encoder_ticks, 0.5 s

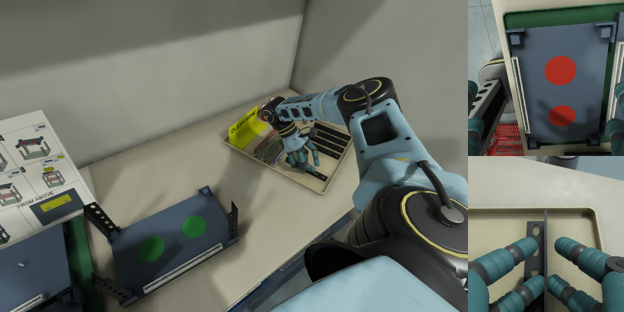R joints 89 61 -127 62 -83 100 74, 327 -550 898, -69 -16 -71, -23 97 1, 14, tips 19 -15 131, 19 15 131, -19 7 128, -19 -7 128. L joints 97 101 -88 124 -81 97 14, 333 398 1057, -1 -8 -100, 99 -17 0, 112, tips 19 66 131, 19 -66 131, -19 -66 131, -19 66 131. Torso joints 745. Base. Head -39 46. Camera 115 -51 1446, 54 -44 -72, -63 -78 0
3060,2747,605,2754,1100,3186,2892,14,19,-15,131,19,15,131,-19,7,128,-19,-7,128,3151,3195,1050,3459,1124,3151,2210,112,19,66,131,19,-66,131,-19,-66,131,-19,66,131,745,0,0,2048,1603,2572

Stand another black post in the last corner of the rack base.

3252,2870,584,3045,966,3228,2874,14,19,-15,131,19,15,131,-19,-4,123,-19,4,123,3167,3195,1035,3459,1122,3153,2210,112,19,66,131,19,-66,131,-19,-66,131,-19,66,131,745,0,0,2048,1604,2572
